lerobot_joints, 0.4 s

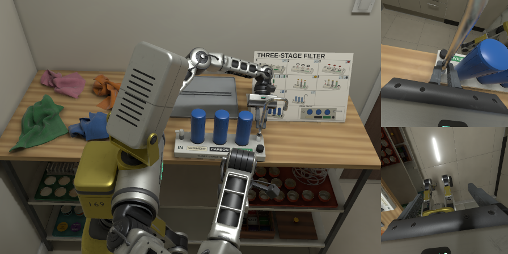R joints 132 44 -94 117 -52 98 -105, 309 -143 1112, 0 0 -100, 0 -100 0, 110. L joints -61 124 31 61 -10 86 -113, 470 364 960, -5 -76 -65, -100 6 1, 15. Torso joints 365. Base. Camera 196 -675 1938, 0 72 -69, 100 1 1
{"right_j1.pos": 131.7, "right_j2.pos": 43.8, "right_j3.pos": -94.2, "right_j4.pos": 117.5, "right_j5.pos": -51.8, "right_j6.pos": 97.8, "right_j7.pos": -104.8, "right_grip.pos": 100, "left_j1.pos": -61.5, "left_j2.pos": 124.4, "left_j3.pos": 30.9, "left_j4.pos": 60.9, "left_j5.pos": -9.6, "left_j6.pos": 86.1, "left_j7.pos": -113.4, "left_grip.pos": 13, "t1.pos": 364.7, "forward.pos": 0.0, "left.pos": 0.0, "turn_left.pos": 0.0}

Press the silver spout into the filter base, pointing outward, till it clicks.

{"right_j1.pos": 131.7, "right_j2.pos": 43.8, "right_j3.pos": -94.2, "right_j4.pos": 117.4, "right_j5.pos": -51.8, "right_j6.pos": 97.8, "right_j7.pos": -104.8, "right_grip.pos": 100, "left_j1.pos": -61.8, "left_j2.pos": 124.5, "left_j3.pos": 30.9, "left_j4.pos": 60.6, "left_j5.pos": -9.6, "left_j6.pos": 86.1, "left_j7.pos": -113.6, "left_grip.pos": 0, "t1.pos": 364.7, "forward.pos": -0.1, "left.pos": -0.1, "turn_left.pos": 0.0}
